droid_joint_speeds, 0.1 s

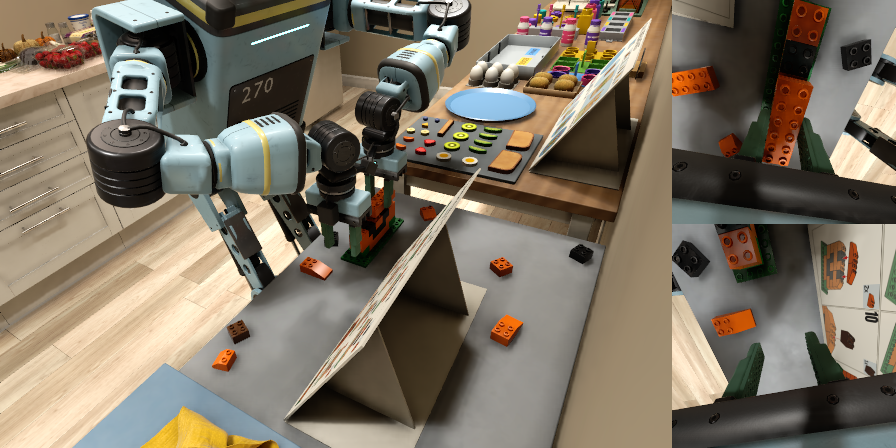R joints 103 43 -96 112 -103 80 -28, 445 -185 112, 1 0 -100, 99 14 1, 48. L joints 110 13 -109 105 82 -72 11, 394 8 94, -1 0 -100, -99 -13 1, 31. Torso joints 434. Base. Camera 905 -692 652, -55 60 -58, 77 64 -8

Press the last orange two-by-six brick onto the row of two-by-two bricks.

[0.02, 0.01, 0.01, 0.02, 0.01, 0.01, 0.01, 0.57, 0.04, -0.03, -0.07, -0.01, 0.01, 0.07, 0.02, 0.99, -0.006, 0.000, 0.000, 0.00]
